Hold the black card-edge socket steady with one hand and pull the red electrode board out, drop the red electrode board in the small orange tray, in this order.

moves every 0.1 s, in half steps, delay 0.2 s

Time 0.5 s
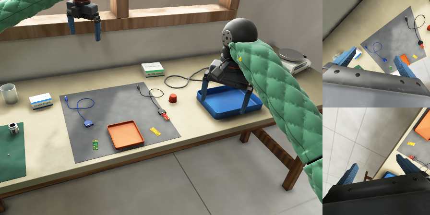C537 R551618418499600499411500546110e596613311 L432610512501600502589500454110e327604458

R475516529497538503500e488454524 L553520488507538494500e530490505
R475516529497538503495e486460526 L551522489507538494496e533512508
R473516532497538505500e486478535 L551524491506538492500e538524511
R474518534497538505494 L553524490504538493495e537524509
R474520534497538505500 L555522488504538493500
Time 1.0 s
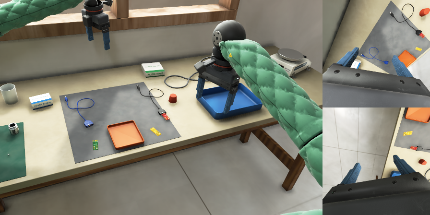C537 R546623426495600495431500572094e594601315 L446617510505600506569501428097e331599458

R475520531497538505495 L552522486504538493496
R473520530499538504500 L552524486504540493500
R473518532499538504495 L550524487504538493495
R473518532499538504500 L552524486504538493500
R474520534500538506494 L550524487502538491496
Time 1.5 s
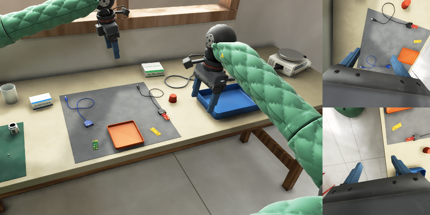C537 R540629435489599495460500591078e592601322 L460624507514599506540500408083e338604460

R475520531500538506500e490508532 L552524486502538491500e545526505
R475522531500540506495 L552526484500538492495e545526505
R475520531500538506500 L549524483500538492500
R475522531502538506495 L549526483500538492496
R478522533502538506500 L548528485500538492500
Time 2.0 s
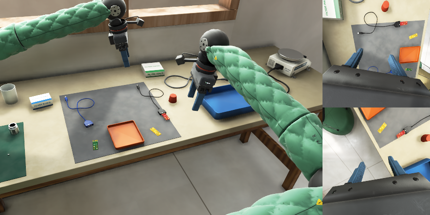C537 R534635444483599499494500600067e590602328 L474631504522598501507500400074e346610461

R478522533502538506494 L551528483500538492496
R478524533502538506500 L549526483500538492500
R476524529502538506495 L547528482500538492495
R477524531503538505500 L544530480498538492500e553526499
R479526530503538503494 L544530480496538493496
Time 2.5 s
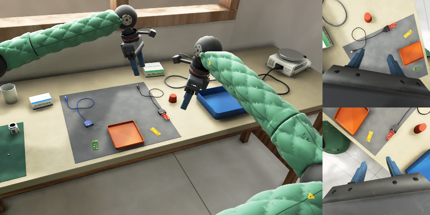C537 R528643453478597507531500595051e588606334 L489639499528596491469500405061e358619462

R478526528503538503500 L543530481496538493500
R480530528503538505495 L543532481496538493495
R482528527503538505500 L540532479496536493500
R482528527505538505500e491512521 L540534477496536493500
R482530527505538505500 L538536478496538493500
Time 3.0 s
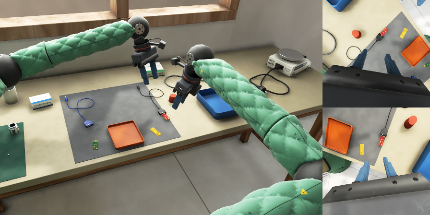C537 R524650461478596516559500581040e587608336 L500648495528594479441500419052e368623461

R484532527505538503500 L535540476494540493500
R487532522505536503500 L529540476495536495500
R489532520505536503500 L523540476495534495500e557524487
R491528513505530503500 L515532478495530497500
R494518508504520501500 L507522486498520499500
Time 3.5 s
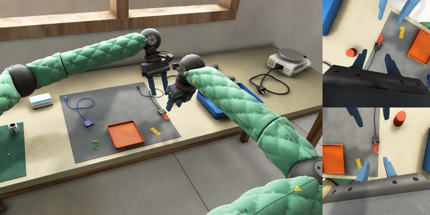C537 R520659468481595526582500557040e586610339 L509658489524591466418500443052e380631459

R497506503502510499500 L502510491499510498500
R496500501 L498502494499504498500
R496496501500502500500
hold
hold
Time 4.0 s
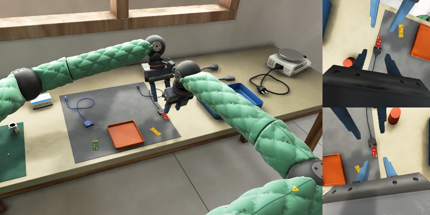C537 R520663469485594530589500546040e586611340 L511663487520590461411500454052e385634458

hold
hold
R495494497 L496494499
L494494500
hold
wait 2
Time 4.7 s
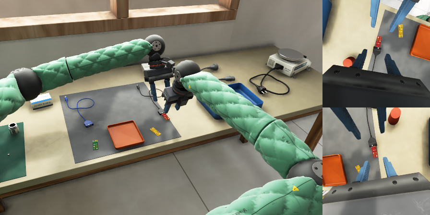C537 R519662469484594530589500545040e586611340 L511663487520590461411500454052e385634458

R494506502 L498506494
R491518504500500500497 L497516488500500500496
R488536509500498500500 L500534484
R485546514e488522526 L503546479500500500493
R487546514502500499496 L505544480
R490536511501500498493 L504534483500500500496
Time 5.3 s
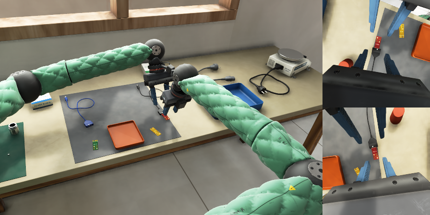C537 R518669471484594530589500546037e585614342 L511669484520590461411500454045e384638457

R493524506 L503522487e515514494
R493514504500500500500 L501516489
R494508502 L500506494
hold
hold
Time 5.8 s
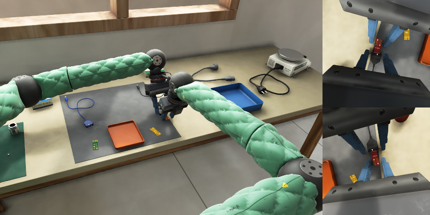C537 R516676473485594530589500546030e584616345 L512676481520590461411500454041e383641457

R498496501500500500470 L496496499500500500460
hold
R498496499 L498496499
hold
hold
hold
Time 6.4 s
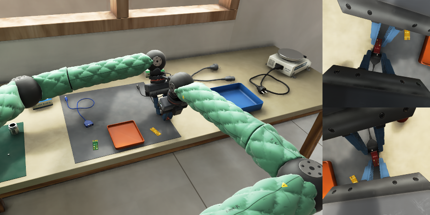C537 R516677474484594530589500546017e584616345 L512676481520590461411500454030e383641457

R499496496
R502496491
R505496486
R508498481
R510496477
R512496474
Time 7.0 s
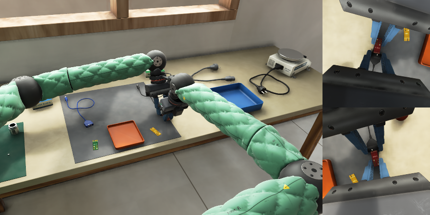C537 R517677472484594531589500546017e584617344 L513676480520590460411500454030e384642457

R510494477
R507490478
R508480481
R505472486 L498496499500500500517
R502466491
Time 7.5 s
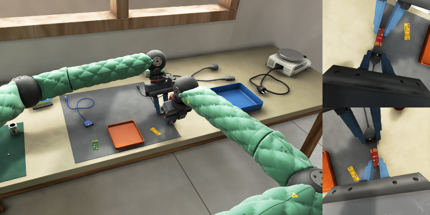C537 R520676466484594531589500546017e587617338 L512676481520590461411500454030e383641457

R498464494
R499470496
R498480499
hold
R498494499
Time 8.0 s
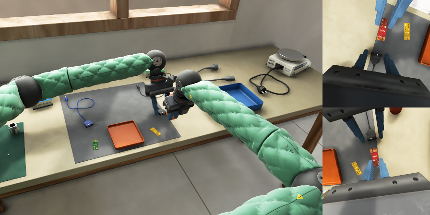C537 R521668465484594530589500546017e588614336 L512676481520590461411500454047e383641457

hold
hold
R485492491 L495488503
R471486483 L492476508
R445480471e495494512 L485454514
R426478461e493490514 L478438518
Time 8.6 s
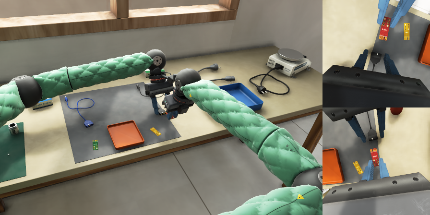C537 R519667464484594530589500546017e588614336 L512675482520590461411500454047e383641457

R409480453e490490519 L468424519
R404488448e489494521 L459424517
R402494447 L454426512
R403502447 L453440504
R406516450 L464458497
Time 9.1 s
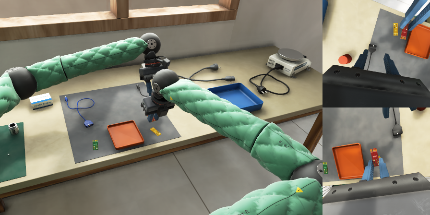C537 R499664453485594531589499546017e587610338 L505659486520590461411500454047e380634459

R414530454 L474474494
R435540465e484520533 L488486495
R457542476e490520523 L493494498
R478534487
R488526493 L498498499
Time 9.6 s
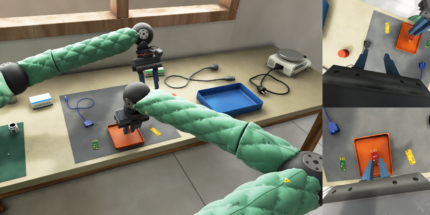C537 R478672442485594531589500546017e583611345 L498651486520590461411500454047e373630460

hold
R498500499
hold
hold
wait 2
R500498500
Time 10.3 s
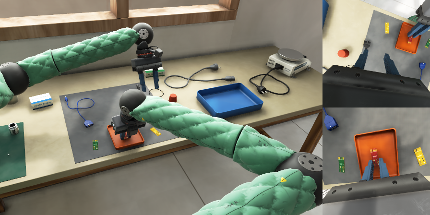C537 R476675441484594530589500546017e583613346 L498651486520590461411500454047e373630460

hold
hold
R498498499
hold
R498498499500500500519
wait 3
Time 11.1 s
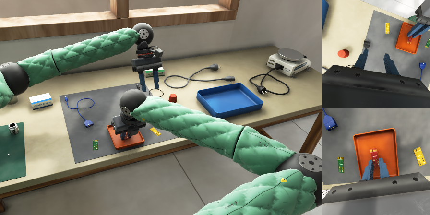C537 R477676441484594530589500546020e583613346 L498651486520590461411500454047e373630460

R498494499
R498482499
R499466496
R502440491
R504416484e501466489
